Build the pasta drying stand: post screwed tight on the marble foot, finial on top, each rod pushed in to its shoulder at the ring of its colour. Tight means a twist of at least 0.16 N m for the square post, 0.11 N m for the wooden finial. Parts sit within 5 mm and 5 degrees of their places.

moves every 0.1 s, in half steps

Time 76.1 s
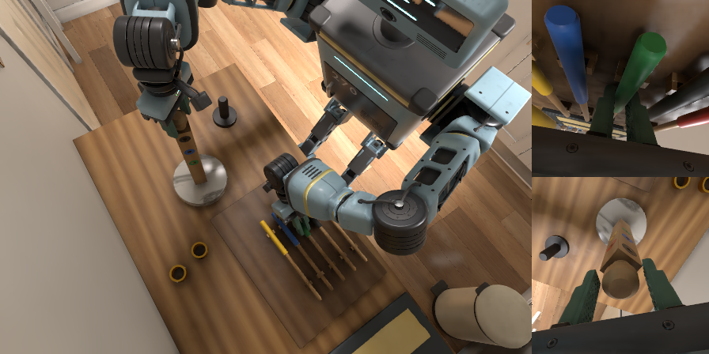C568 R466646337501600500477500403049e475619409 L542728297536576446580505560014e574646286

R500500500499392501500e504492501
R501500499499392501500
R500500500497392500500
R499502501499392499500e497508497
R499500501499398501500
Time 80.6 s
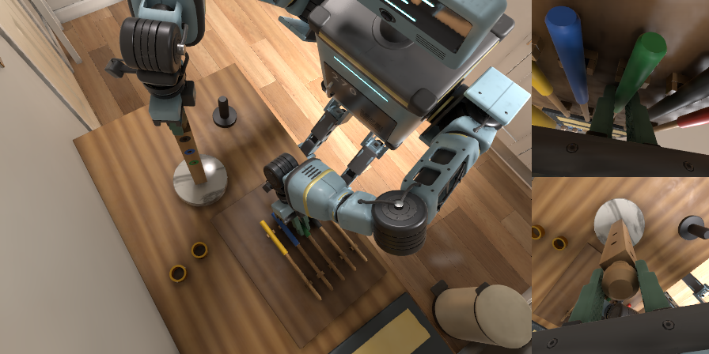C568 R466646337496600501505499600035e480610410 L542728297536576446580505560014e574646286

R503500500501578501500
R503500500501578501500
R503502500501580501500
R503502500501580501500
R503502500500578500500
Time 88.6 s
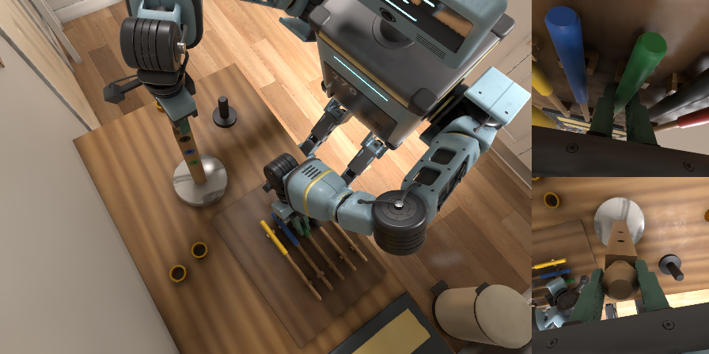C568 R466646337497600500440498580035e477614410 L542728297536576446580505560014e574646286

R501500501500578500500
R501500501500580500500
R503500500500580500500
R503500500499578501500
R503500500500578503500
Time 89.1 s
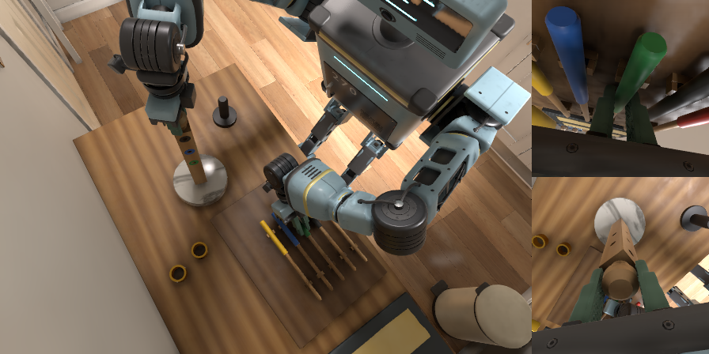C568 R466646337497600501517499599035e478612410 L542728297536576446580505560014e574646286

R503500500500578503500
R501500501501580501500
R503500500500580500500
R503500500500578500500
R503500500503578500500
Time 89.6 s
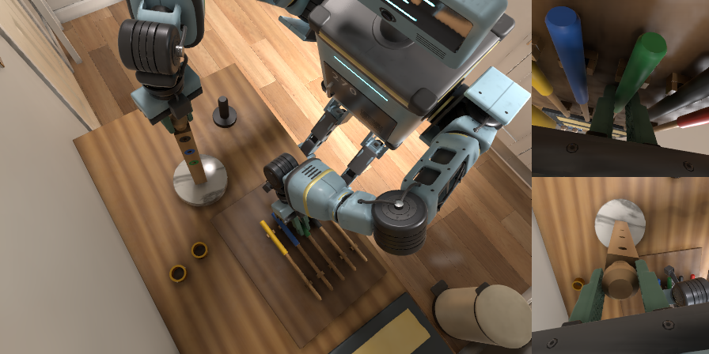C568 R466646337497600503579500561035e480610410 L542728297536576446580505560014e574646286

R501500501503580500500
R503502500503580500500
R503502500501578499500
R503502500501570499500
R503502500501542499500
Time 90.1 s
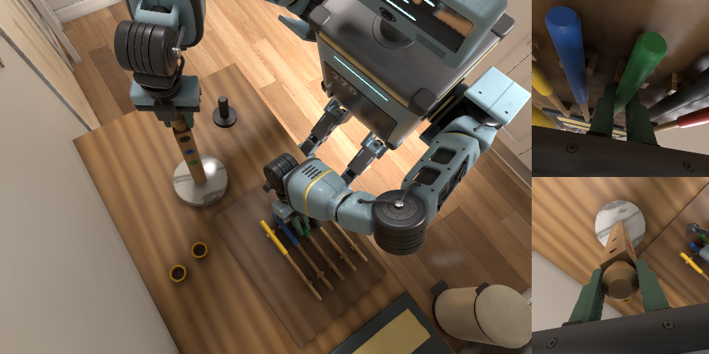C568 R466646337499600504600501501035e482608409 L542728297536576446580505560014e574646286

R501502499500516500500
hold
hold
R500500500500500500500
L500500500
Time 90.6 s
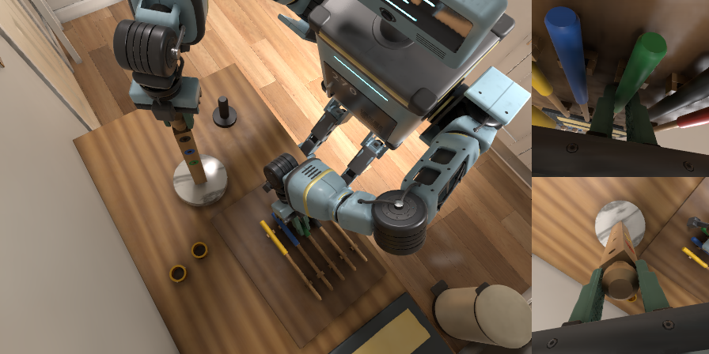C568 R466646337500600504600501493035e485604409 L542728297536576446580505560014e574646286

hold
hold
R500500500500500500514
hold
hold
hold
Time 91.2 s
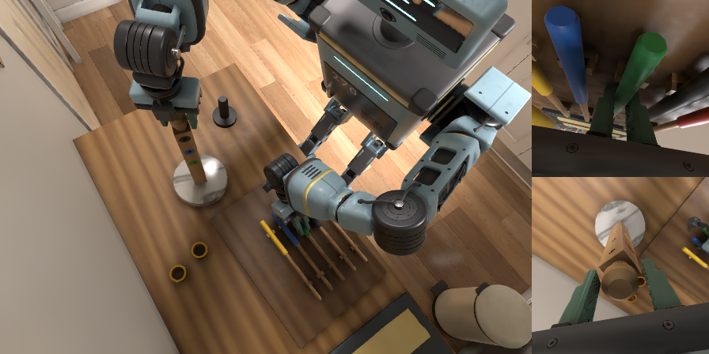C568 R466646337500600504600501493049e485604409 L542728297536576446580505560014e574646286

R500500500500494500500 L500498500
R500500500500454500500e489514500 L499476499494500506500
R500502500499412499500 L497450497490498513500
R500502500497392500500 L490432496493494519500
R500500500497388500500 L483426495499488521500
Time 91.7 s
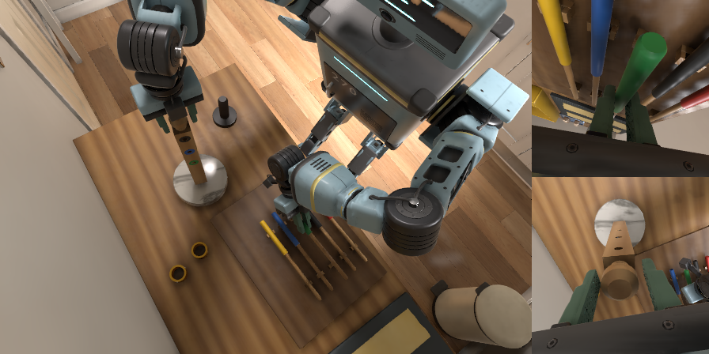C568 R466646337497600503583501555049e482607410 L540717297529577444577516562014e576640285

R499500499497386500500 L469432492515478522500
R499502499499386499500 L456440488532468522500
R499500499499386499500 L447444488540462522500
R499500499499388499500e490512504 L446446490543462522500
R500500500497388500500 L447452491541462523500
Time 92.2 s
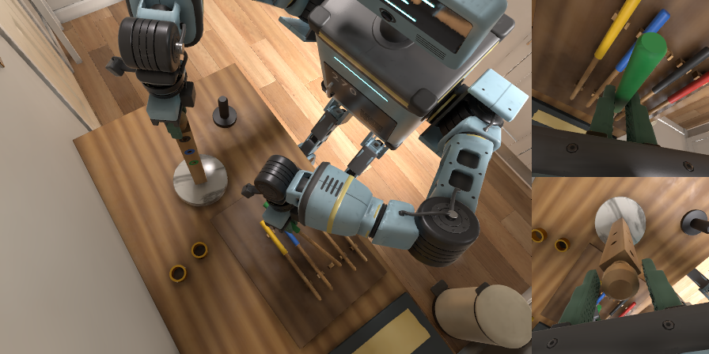C568 R466646337497600500493500600049e478612411 L528700294523595480550506586014e585635279

R501500499497386500500 L449458492541462523500
R500502500499386499500 L452466495541462523500
R500500500499386499500 L455472495541462523500
R500500500499386501500 L457480495541462523500
R500500500499388501500e496508499 L462488496543462522500
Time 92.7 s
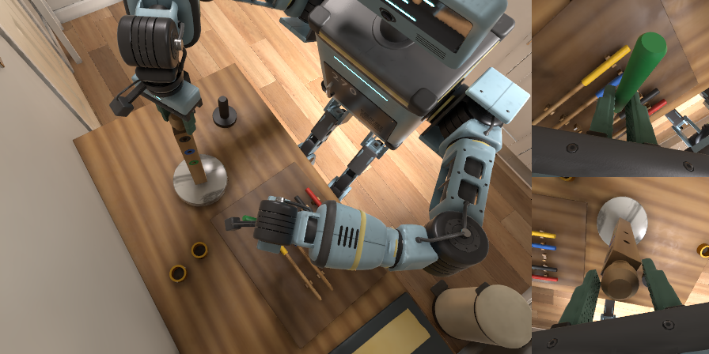C568 R466647337499600498414500551049e475616411 L517693293504598519521480596014e591640275

R500500500500388500500 L465496499543462522500
R500500500500386500500 L466502498540462522500
R500502500500386500500 L467506496540462522500e536542479
R500500500497386500500 L469504498541462523500e541544481
R500500500497388500500 L469502498544462523500e541550484
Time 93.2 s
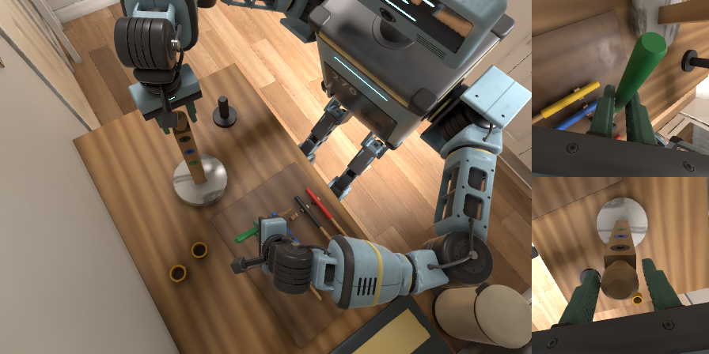C568 R466647337501600498419500441049e474620410 L507693292468579553494443582014e600652269

R500500500499388501500 L469500495543462522500
R500504500499386501500 L467504494541462523500
R500500500499386501500 L467502491541462523500
R500500503499386501500 L469502489543462522500
R500500500499386501500 L469498489543462522500
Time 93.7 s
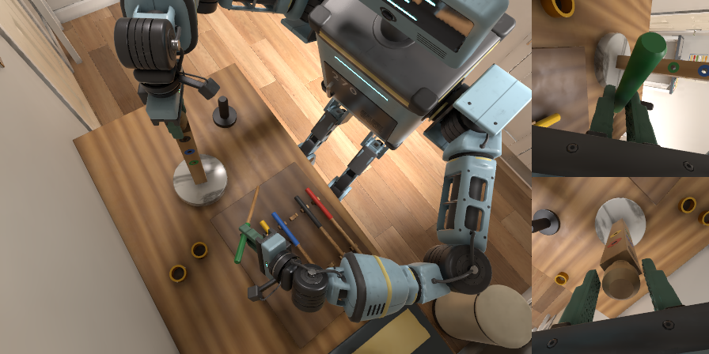C568 R466647337501600500512499401049e473623408 L498694289434545560486414548014e610667267

R500500500499388501500e500504494 L470498488541462523500
R500500500499392501500 L470500485541460523500
R500500500500430500500 L471500486541460523500
R500500500500472500500 L470500485541462523500
L467502488534470519500
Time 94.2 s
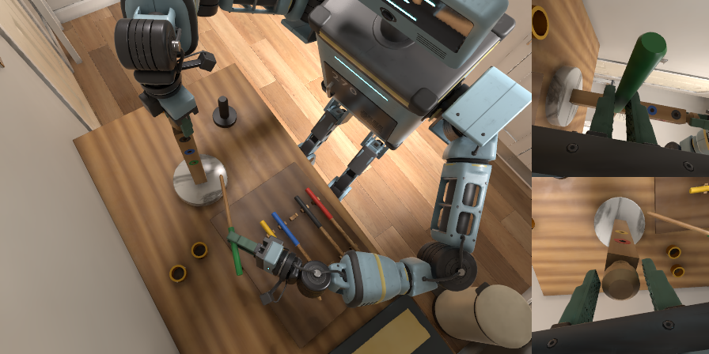C568 R466647337501600500569500428049e473624407 L490694286409508542496400508014e616686271

L460502495524480512500
L456498502513488507500
L458500506506494503500
L473500505
L490500502
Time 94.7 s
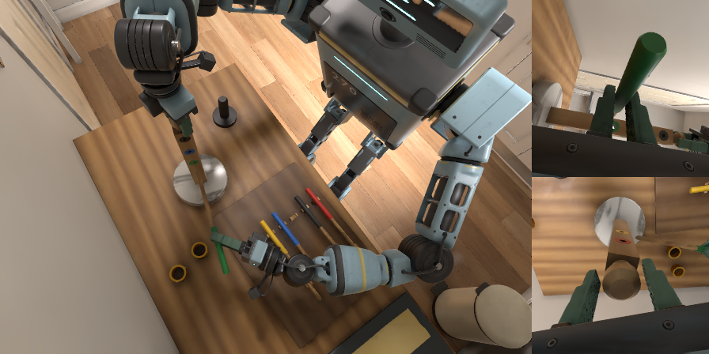C568 R466647337501600500569500428049e473624407 L481694286406500535500400499014e609693276

hold
hold
R500500500500500500460
R499500501500500500460
R500500500500500500460
R499500501500500500490
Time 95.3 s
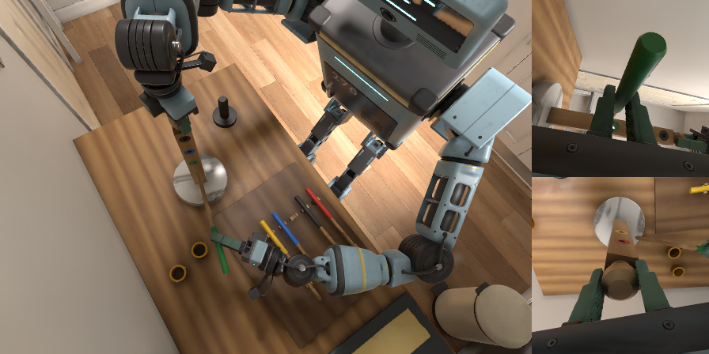C568 R466647337500600500569500428035e473624407 L481694286406500535500400499014e609693276

R499500501500504500490
R499500501500532500490
R500500500500562500500
R500500500501576499500
R500500500501578499500
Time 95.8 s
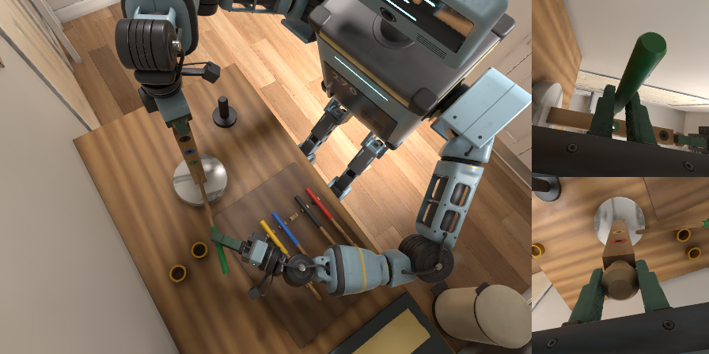C568 R466647337501600500537500407035e473624408 L481694286406500535500400500014e609693276

R500500500501580499500
R499500501503580500500
R499500501501566501500
R500500500501546501500
R500500500500534500500
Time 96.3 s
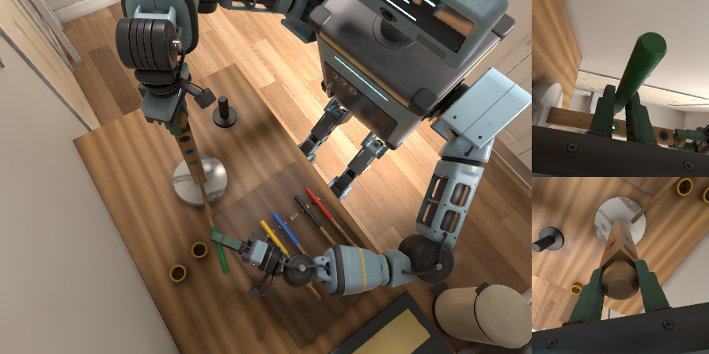C568 R466647336500600499475499403035e473623408 L481694286406500535500400500014e609693276

R500500500500530500500
R500500500500530500500
R500500500500530500500
R500500500500524500500
R500500500500516500500
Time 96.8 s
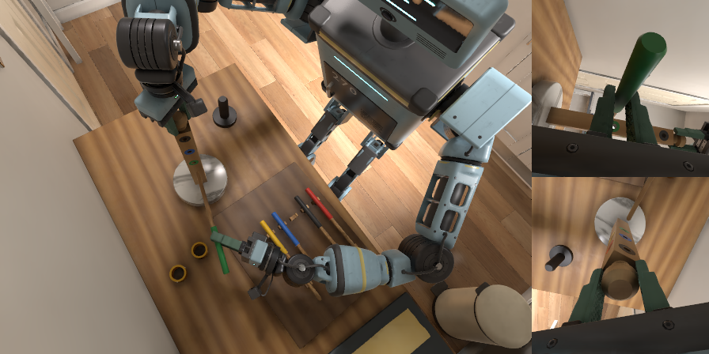C568 R466647336500600499451499413035e473622409 L481694286406500535500400500014e609693276

R500500500500512500500
R500500500499510501500
R500500500499510501500
R500500500499510501500
R500500500499512501500
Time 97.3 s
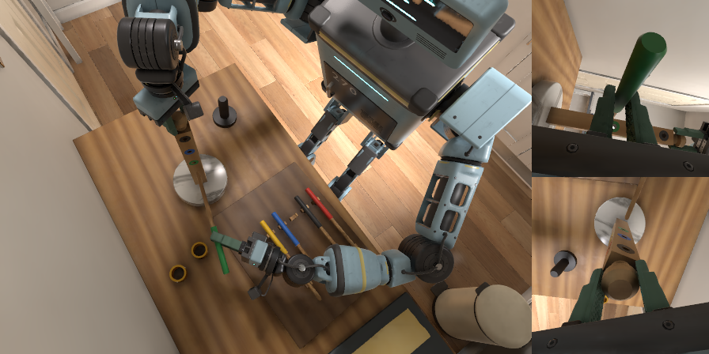C568 R466647337499600499443498418035e473622409 L481694286406500535500400500014e609693276

R500500500499512501500
R500500500500510500500
R500500500500498500500
hold
hold
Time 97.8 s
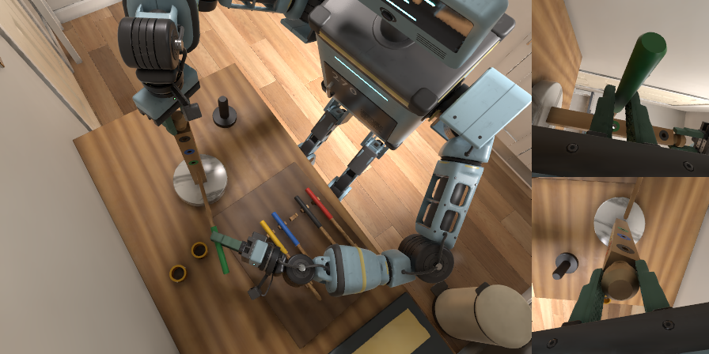C568 R466647336499600499440498420035e473622409 L481694286406500535500400500014e609693276

hold
hold
L496490501500502500500
L492480503500504500500
L487474504500504500500
L489478506500504500500
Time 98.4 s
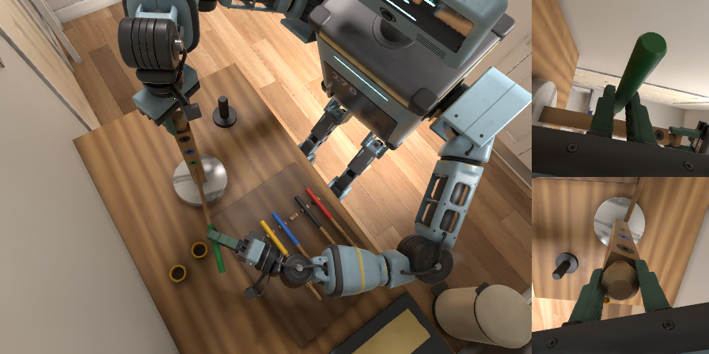C568 R466647336499600498440498420035e473622409 L479690287407500537500400499014e607690275

L492486511
L495496514
L496500513
L497500511
L497500509
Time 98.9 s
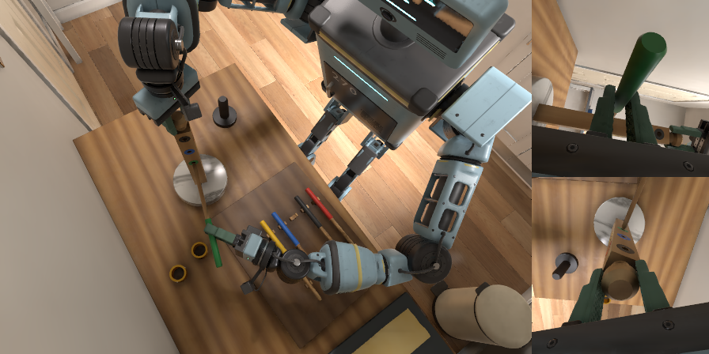C568 R466647336499600498440498420035e473622409 L477689290407500538500400500014e605689275

L497500509
L497500509
L497500509
hold
hold
L492500528
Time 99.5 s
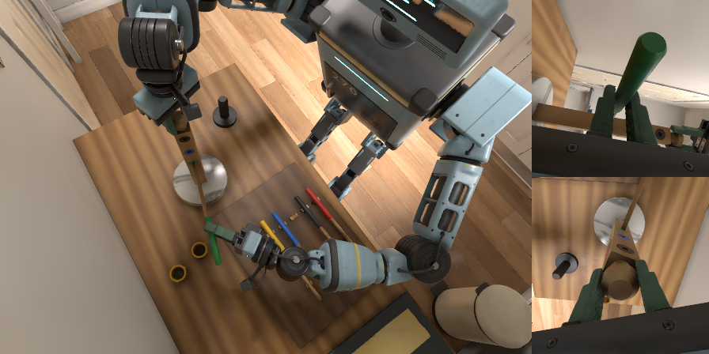C568 R466647336499600498440498420035e473622409 L477689291407500538500400500014e605689275

L484500551
L477500573
L475500587
L473500591
L475500590
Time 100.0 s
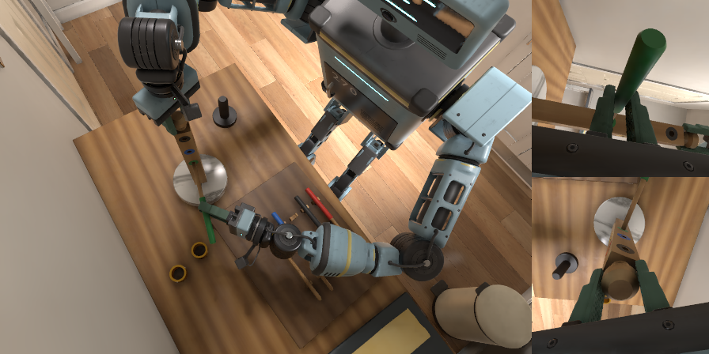C568 R466647336499600499440498420035e473622409 L472689305407499536500400499014e600689277

L475500590
L475502592
L476502588
L479504580500506497500
L483504570
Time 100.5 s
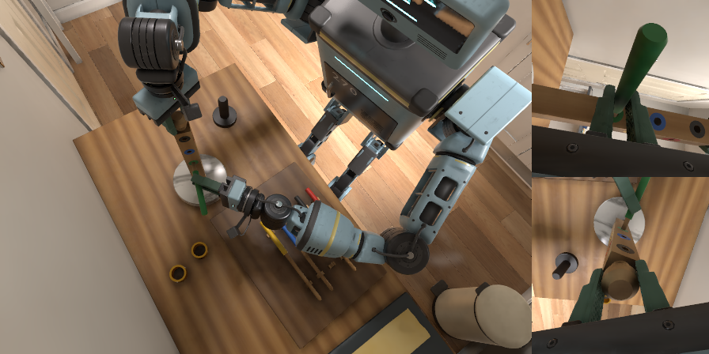C568 R466647336499600499440498420035e473622409 L467689322407499536501400499014e592687280

L488504555
L492506540
hold
hold
L496504518499504499504
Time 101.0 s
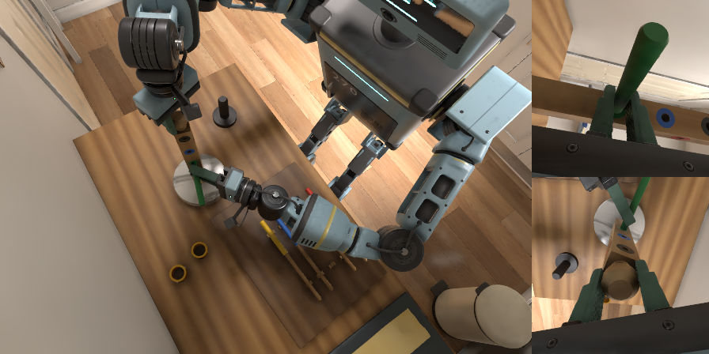C568 R466647337499600499440498420035e473622409 L466688326407499536501400499014e589686281

L497504514499504499510
L499504510500502500500
L501498490
L504498487
L504498487501498499508
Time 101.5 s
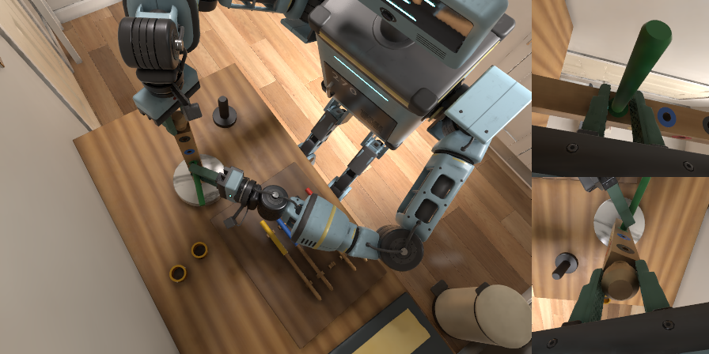C568 R466647336499600498441498420035e473622409 L466689326407499537500400499030e589686281

L514500486
L528500482500500500500
L548502474
L562502468496504499500
L557508472484514493500
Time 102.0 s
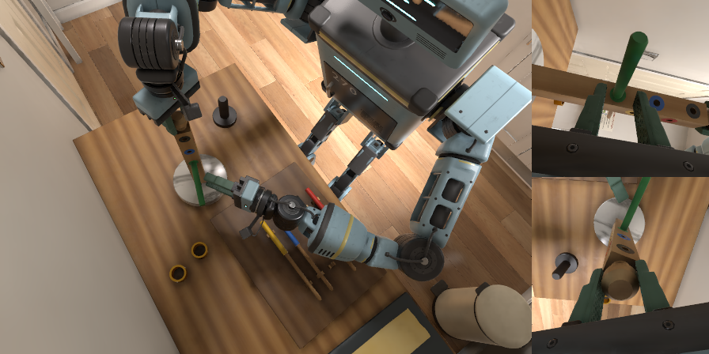C568 R466647336499600498441498420035e473622409 L477689320408501538499400501032e599685276

L546514481471524486500
L538516487463532481500
L535520487459538477500
L534522485456540477500
L534522482454540475500
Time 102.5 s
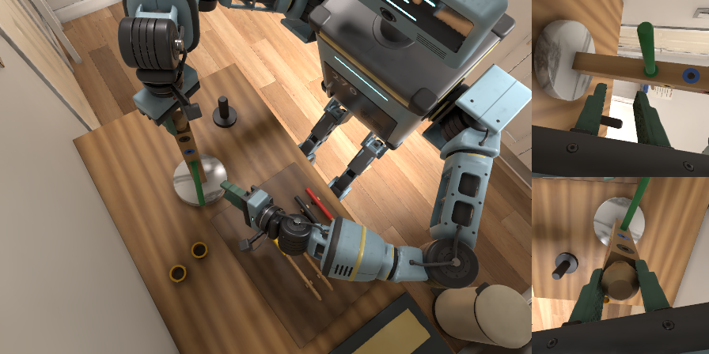C568 R466647336499600498441498420035e473622409 L487694315427535558487409539032e602664269

L536522482454540475500
L536522482456540477500
L536522479456538477500
L536520477456538477500
L538520475456540477500
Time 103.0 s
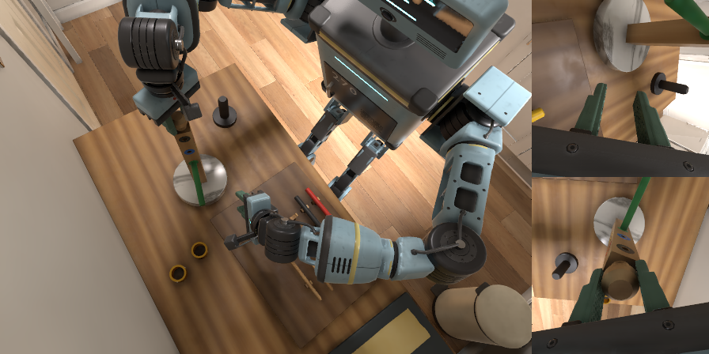C568 R466647336499600498441498420035e473622409 L497699309461573556491436577032e595648272

L538520475454540475500
L536518474454540475500
L536516474456538477500
L536516471456538477500
L536514468456540477500
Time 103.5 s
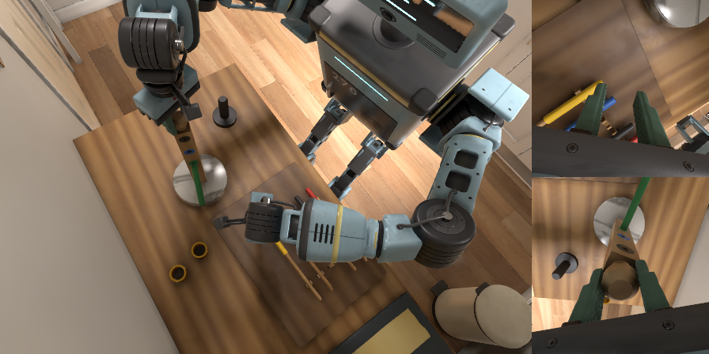C568 R466647336499600498441498420035e473622409 L507704302496596528513473595032e585637279

L535512470456540477500
L533512468456538477500
L533512468456538477500
L533510468456540477500
L532508467456540477500e475472534
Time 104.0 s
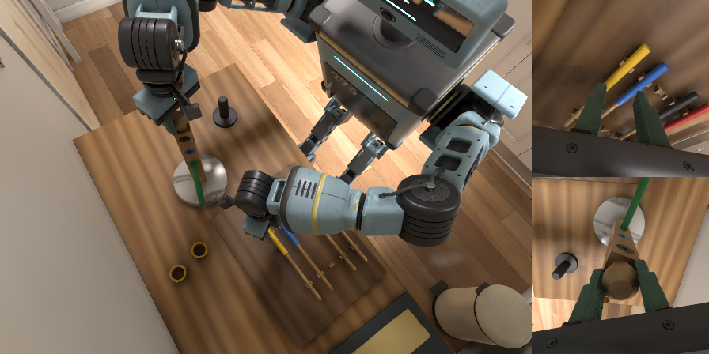C568 R466647336499600498441498420035e473622409 L516706293520596483546506589032e577629287

L530506465456538477500e474470539
L529504467454538478500
L528506468457538478500e481494523
L524520476470532477500e483522506
L517536483483522478500
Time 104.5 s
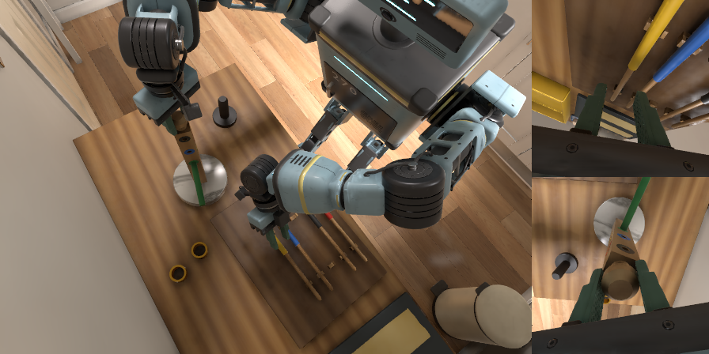C568 R466647336499600498441498420035e473622409 L523710285527578444574520564032e572627294

L510546493495512482500
L506548500504506484500
L503530500
L501510501503500497500
hold
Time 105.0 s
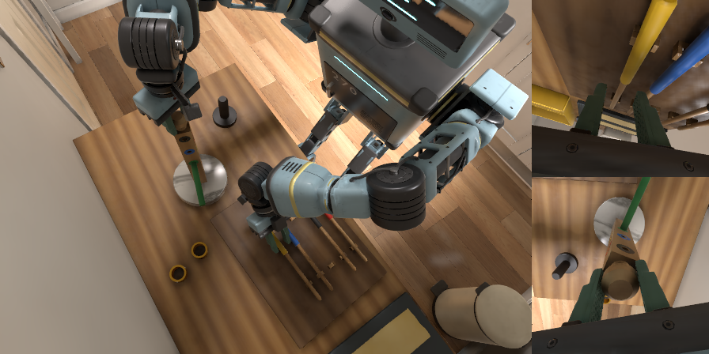C568 R466647336499600498441498420035e473622409 L524718285532576443579513561032e568634295

hold
L500516500504500496500e497522494
L503532500505500491500e498544487
L504538499505500491500
L501532499504500496500
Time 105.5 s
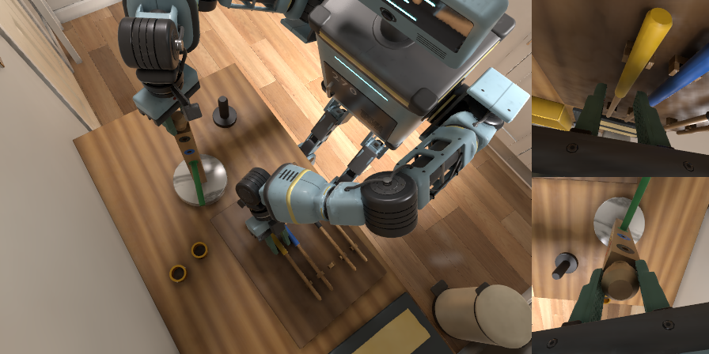C568 R466647336499600498441498420035e473622409 L525724284536576446579506561032e568640293

L503528500
L501522501
L500514500
hold
hold
L500500500500500500468
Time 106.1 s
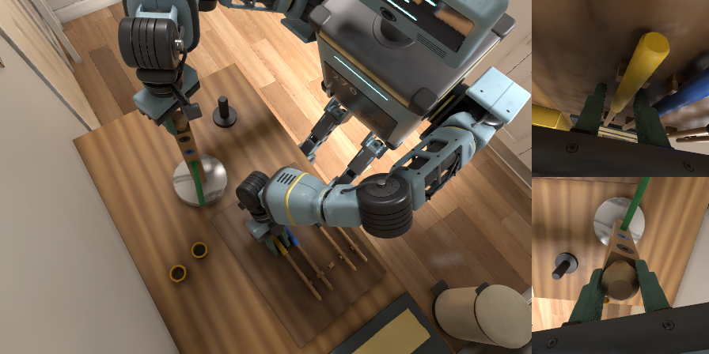C568 R466647336499600498441498420035e473622409 L525728285536576446579506561032e567644293

hold
hold
hold
hold
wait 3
L499472499495500509500
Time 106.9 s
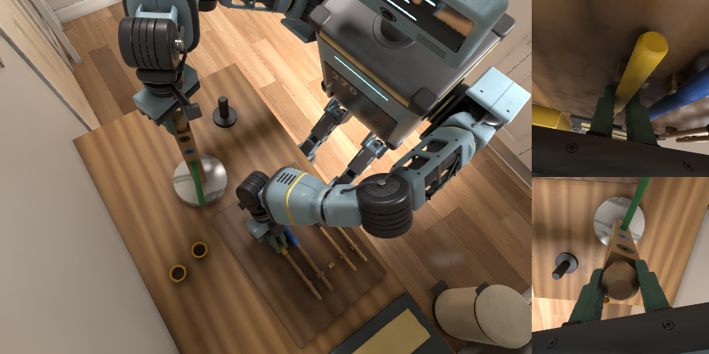C568 R466647336499600498441498420035e473622409 L525728285536576446579505561014e567644293

L496442499489502514500
L495426509489512517500
L495428523490522516500
L491436544495540511500
L488446564499556504500
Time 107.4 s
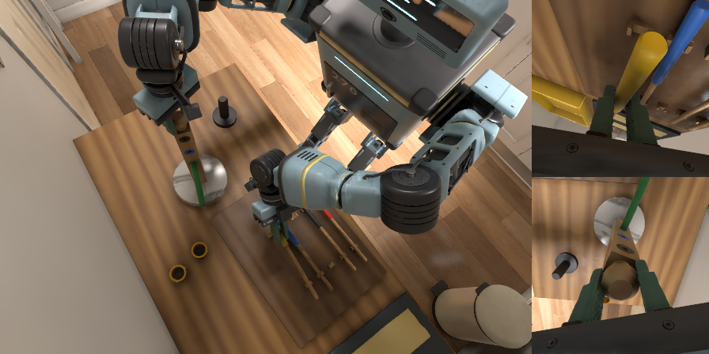C568 R466647336499600498441498420035e473622409 L524712288518576437584521550014e572628293

L487452571499562501500
L487454574501564501500
L489456575501564501500e521450512
L489454575501564501500
L487454577501564501500
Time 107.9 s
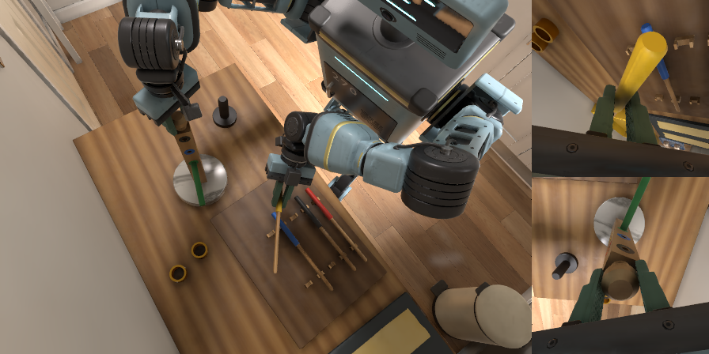C568 R466647336499600498441498420035e473622409 L520697310474575439597523488014e578614296

L489454578501562501500
L489454581501562501500
L489454581503564503500e532470498
L490454582503564503500
L492454584501564501500
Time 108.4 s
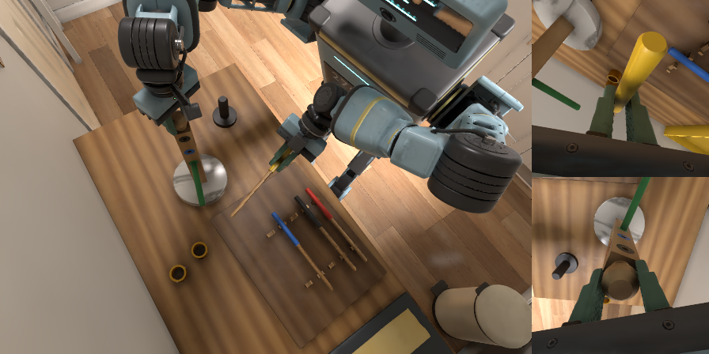C568 R466647336499600498441498420035e473622409 L517686330446575462576525440014e586606295

L493454582501564501500
L493458582501562501500e524490490
L490474574501550501500e507494498
L487494562501536501500
L484512548503520500500
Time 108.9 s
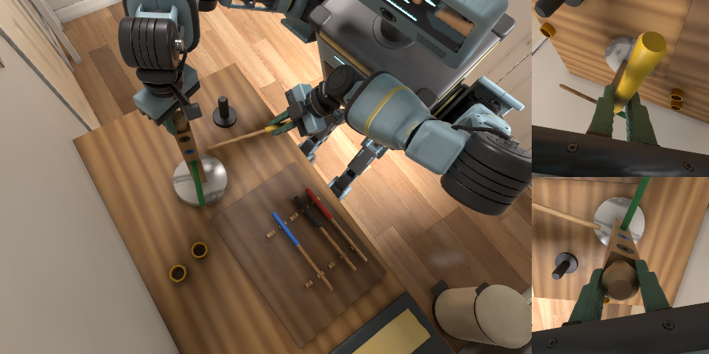C568 R466647336499600498441498420035e473622409 L515676353433574497532525409014e589605294

L482522536
L488516519500502500500
L494506506
hold
hold
